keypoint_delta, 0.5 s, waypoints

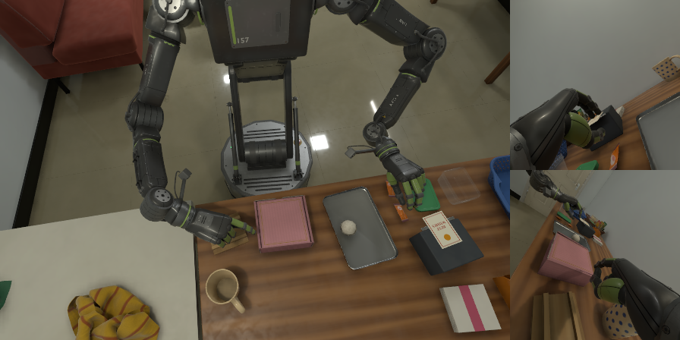R -115 789 205, 32 94 -13, 91 -34 -23, 0, tips 32 78 95, 28 109 122, 5 40 64, -10 37 59, -22 37 55. L 378 793 286, 26 58 -77, -19 81 55, 26, tips 15 -26 124, 23 -67 126, 6 -68 125, -10 -40 66, -22 -39 59. Base. Camera 876, -6 89 45, 100 6 0

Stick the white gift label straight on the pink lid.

R500500500t500500501i500500500m500500500r500500500l500500501 L546509502498497496498488494t500500500i501499500m500500500r500500500l500500500 B500500500
